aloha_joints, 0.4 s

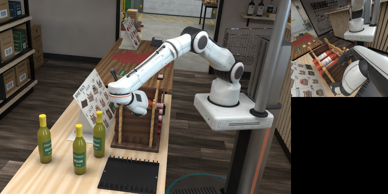R joints -29 52 65 -81 139 159, 600 107 265, 24 -67 -70, -96 -28 -7, 76, tips 21 18 176, 33 115 178, 9 115 178, -14 57 94, -31 56 84. Torso joints 584. Base. Camera 796 1380 897, -20 -89 -41, -98 19 6
[-0.503, 0.912, 1.142, -1.406, 2.429, 2.779, 0.56, 0.021, 0.018, 0.176, 0.033, 0.115, 0.178, 0.009, 0.115, 0.178, -0.014, 0.057, 0.094, -0.031, 0.056, 0.084, 0.584, 0.000, 0.000, 0.000]

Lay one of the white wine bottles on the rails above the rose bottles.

[-0.644, 1.253, 0.922, -1.659, 2.376, 2.866, 0.56, 0.021, 0.018, 0.176, 0.033, 0.115, 0.178, 0.009, 0.115, 0.178, -0.014, 0.058, 0.093, -0.030, 0.056, 0.084, 0.584, 0.000, 0.000, 0.000]
